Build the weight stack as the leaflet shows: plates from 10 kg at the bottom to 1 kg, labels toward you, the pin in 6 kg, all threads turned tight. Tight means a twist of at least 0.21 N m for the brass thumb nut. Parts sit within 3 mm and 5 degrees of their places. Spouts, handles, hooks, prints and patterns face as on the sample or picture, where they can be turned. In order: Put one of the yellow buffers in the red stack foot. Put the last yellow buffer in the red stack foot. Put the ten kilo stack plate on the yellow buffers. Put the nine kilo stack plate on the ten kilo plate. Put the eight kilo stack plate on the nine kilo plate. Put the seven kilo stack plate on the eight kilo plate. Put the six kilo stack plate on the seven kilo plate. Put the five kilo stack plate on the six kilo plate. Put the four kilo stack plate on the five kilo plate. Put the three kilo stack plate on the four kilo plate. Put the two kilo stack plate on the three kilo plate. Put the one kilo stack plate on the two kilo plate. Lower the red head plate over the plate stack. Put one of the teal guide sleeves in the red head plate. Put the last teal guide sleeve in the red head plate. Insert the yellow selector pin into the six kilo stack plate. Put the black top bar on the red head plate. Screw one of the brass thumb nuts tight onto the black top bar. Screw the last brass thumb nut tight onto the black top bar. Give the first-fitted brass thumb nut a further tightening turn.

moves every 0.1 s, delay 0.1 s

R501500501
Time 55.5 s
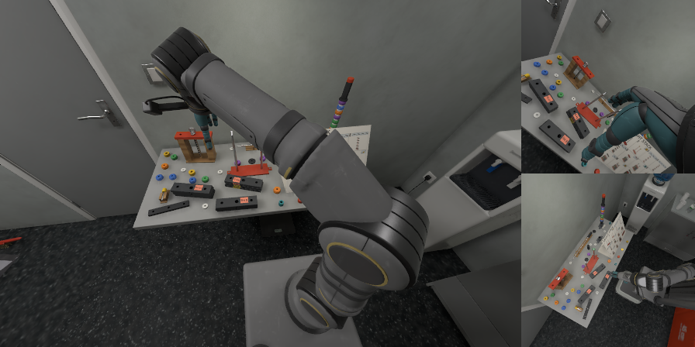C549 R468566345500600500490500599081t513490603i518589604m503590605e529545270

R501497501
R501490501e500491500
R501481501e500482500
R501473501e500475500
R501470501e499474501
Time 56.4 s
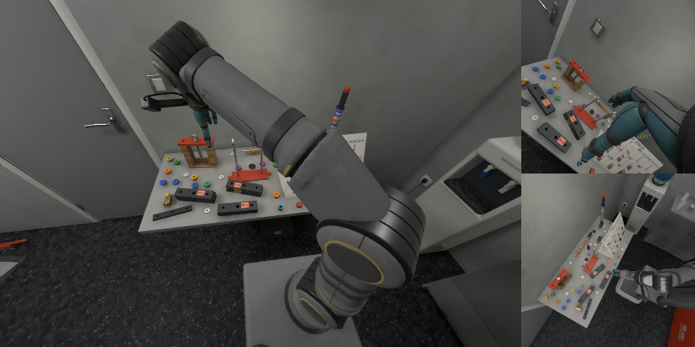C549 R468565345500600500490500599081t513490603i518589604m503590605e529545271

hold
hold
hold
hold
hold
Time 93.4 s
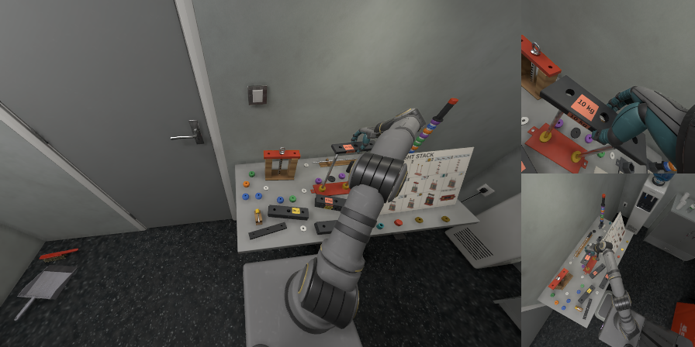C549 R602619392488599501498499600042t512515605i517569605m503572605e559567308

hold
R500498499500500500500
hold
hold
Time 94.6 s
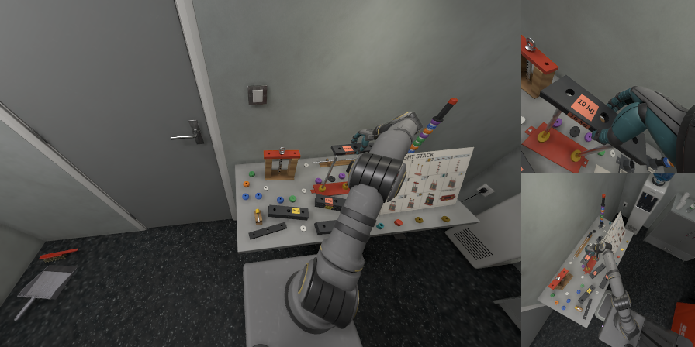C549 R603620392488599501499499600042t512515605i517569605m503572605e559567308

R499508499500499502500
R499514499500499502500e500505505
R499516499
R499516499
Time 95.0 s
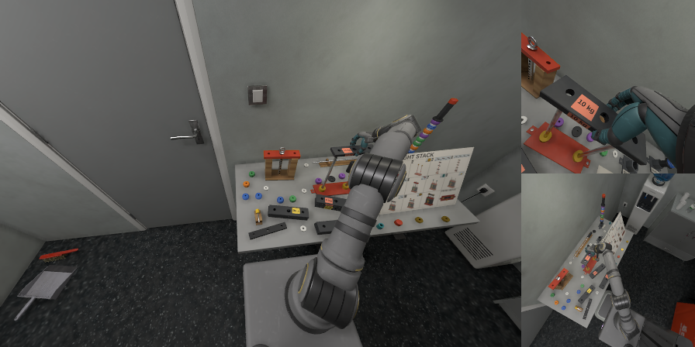C549 R602624392486599501498499600042t512515605i517569605m503572605e559569309

R500515499
R500509499
hold
hold
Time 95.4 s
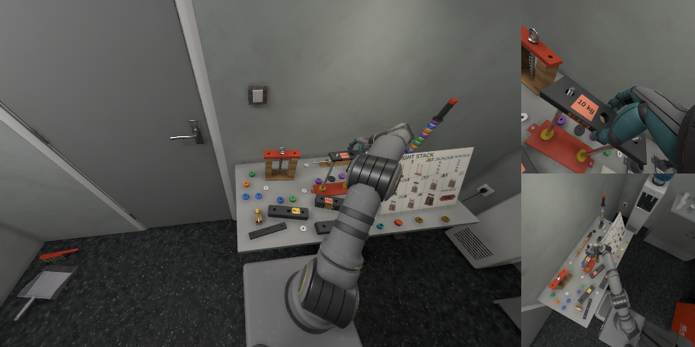C549 R602630392486599501497499600042t512515605i517569605m503572605e559570310

hold
R500510500
R500526500499500501500
R500545499t502534487i501476495m501486497
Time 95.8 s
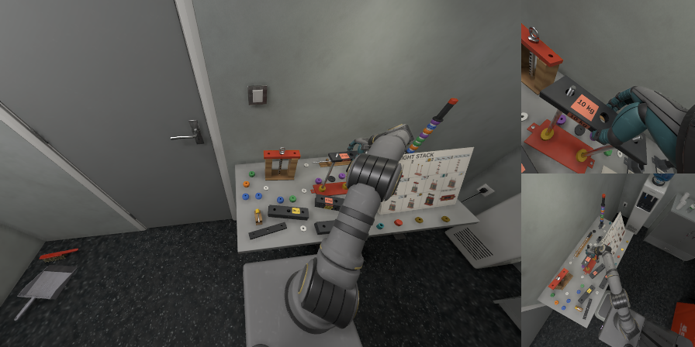C549 R602633392486599501497499600042t512515605i517569605m503572605e560571311

R500556499
R500562499
R499564499
R499564499
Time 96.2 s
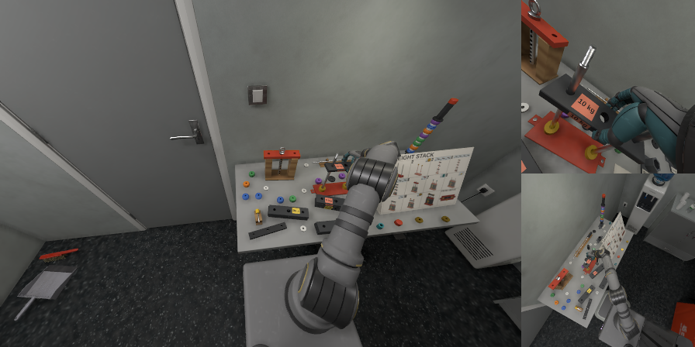C549 R603654392485599500498500600042t513515604i518569605m503572605e564579314

R499563499
R500559500
R499552500
R499538501
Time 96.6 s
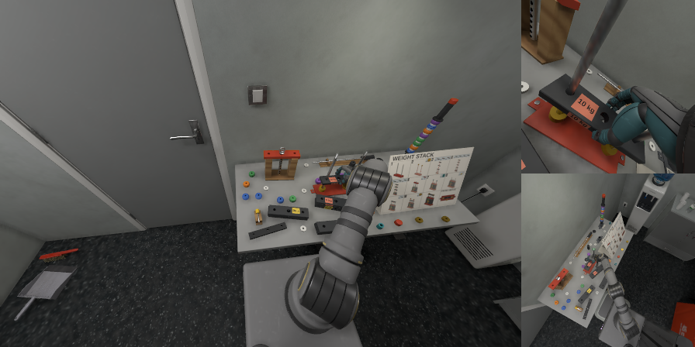C549 R603675392485599500498500600042t512515604i518568605m503572605e568588317

R499523501
R499509501
hold
R500499500
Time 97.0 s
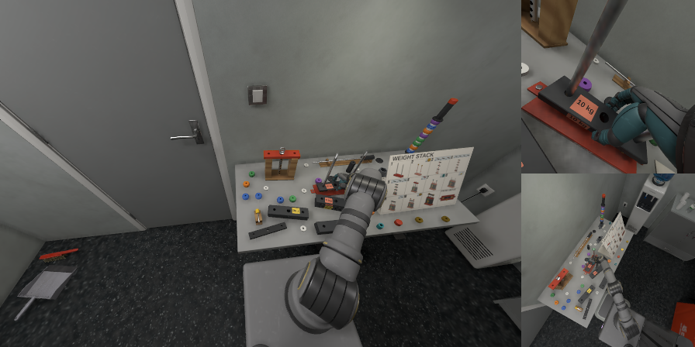C549 R603686393485599500498500600042t512515604i518568605m503571605e570596318

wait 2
R499501500t501519496i499489498m500493499
R499500500t499500500i500499500m500499500
R500499499500500500500t500499500i500501500m500501500
R500497499t500499500i500502500m500502500
R501487498t500499500i500502500m500502500
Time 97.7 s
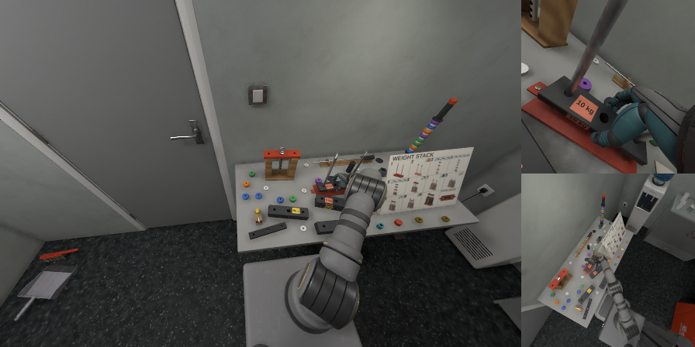C549 R603686393485599500498499600047t512512604i518570605m504573605e570596318

R500477497500501499500t500498500i500502500m500503500e492481499
R493473492500506497500t500489499i500507500m500508500
R484477484500511495500t500485500i500512500m500513500
R483482467500513495500t501488500i500509500m500510500
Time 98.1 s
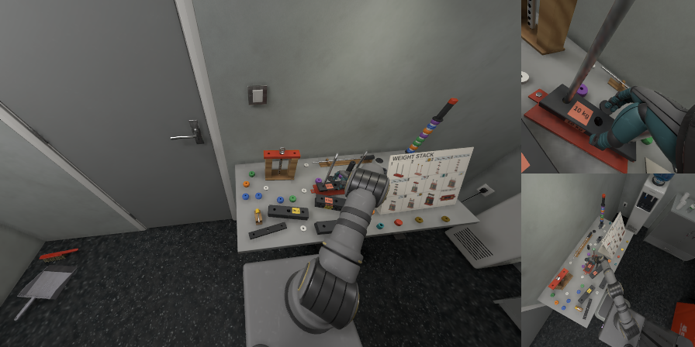C549 R601678390488599502505499600065t512503604i518578606m503581605e566585317

R487486452499513496500t501494500i500503500m500503500
R491492446499514496500t500499500m500498500
R492500450498515494500m500496500e496467473
R492513462497514494500
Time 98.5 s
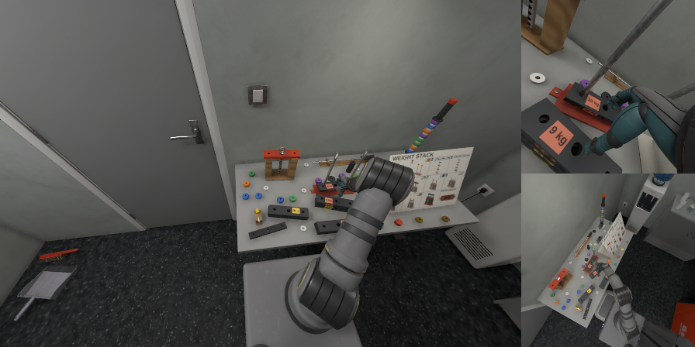C549 R597674374495600503522498597073t513497604i518581606m503583605e565569306

R494522476496510495500m500498500
R497519489497506497500
R499510496
R500503499
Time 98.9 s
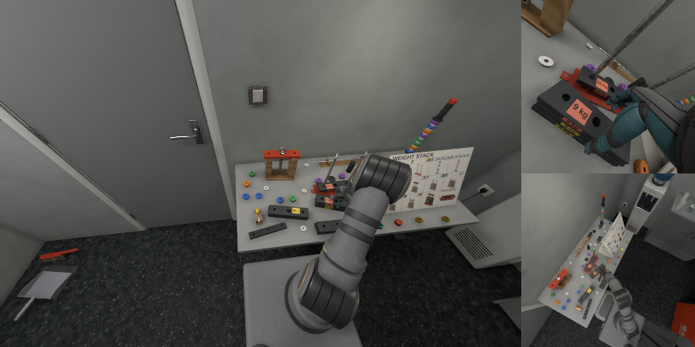C549 R596681367500600500531500595072t513497604i518581606m503582605e561569308

hold
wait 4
R501500501
hold
hold
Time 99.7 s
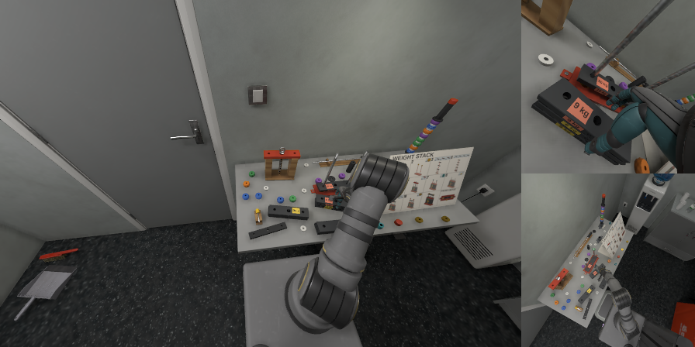C549 R596681367500600500532500595072t513497604i518581606m503581605e561569309

hold
R500506501t500503500i499498500m500497500
R500513501t500505500i499496500m500495500
R500515500t500505500i500496500m500495500
R500511500t500505500i500496500m500495500
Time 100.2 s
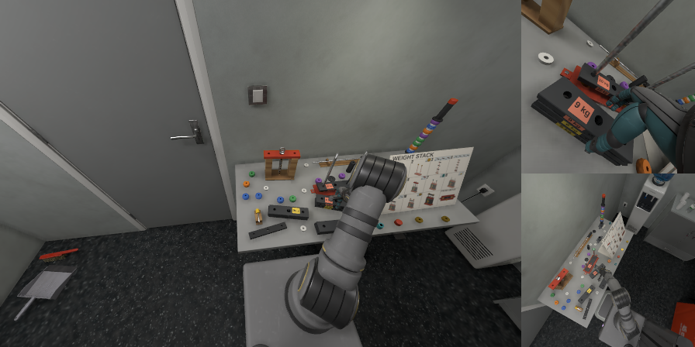C549 R596684367500600500531500595065t513501605i518579606m504578605e561572311

R499506500t500505500i500496500m500495500
Rt500505500i500496500m500495500
Rt500505500i500496500m500495500
Rt500504500i500496500m499500500
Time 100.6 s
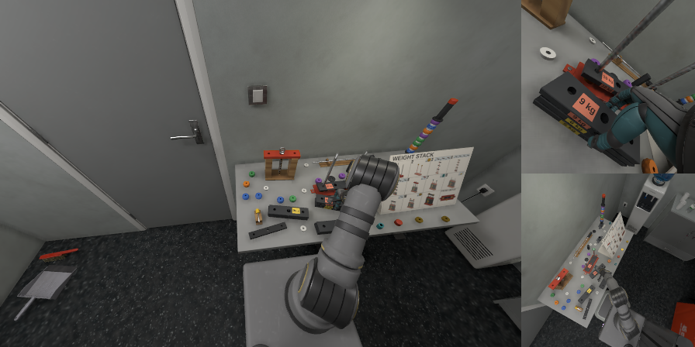C549 R595686367500600500531500595055t513506605i518574606m504573605e561573312

Rt500504500i500496500m500501500
Rt500504500i500496500
Rt500504500i500495500
Rt500504500i500501500
Rt500505500i500497500m500498500
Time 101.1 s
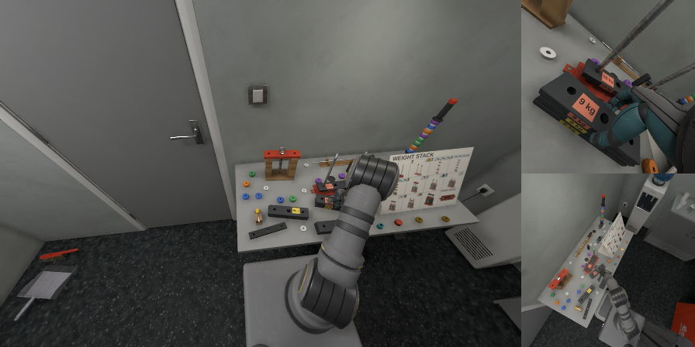C549 R596686367500600500532500595046t513512605i518570606m504573605e561573312

Rt501518497i500488498m500493499
Rt503530492i499479496m500489498
Rt503533489i499477495m500488498
Rt503534488i499476494m500486497
Rm500486498
R500497500
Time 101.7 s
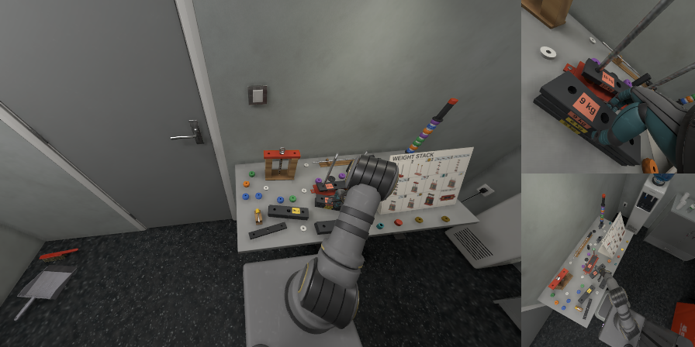C549 R596686367500600500531500595042t513515604i517568605m503571605e561573312

R500494500
R500489500e503492492
R500483500e503488488
R500473498500499500500e503481481
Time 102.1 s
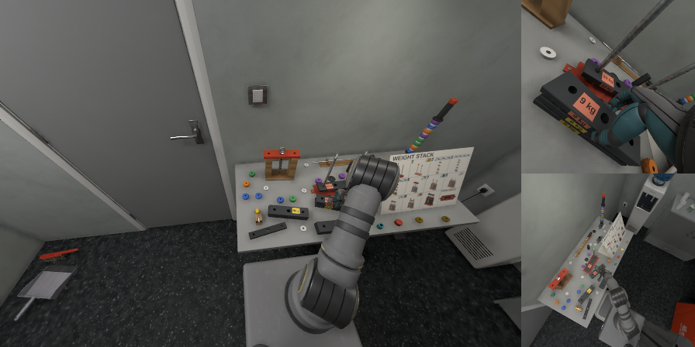C549 R595685367500600500531500595042t513514604i517567605m503571605e561571310

R500460496501497500500e504475472
R502446491502494500500e505468460
R504436486503490499500e499467456
R506432487503489499500
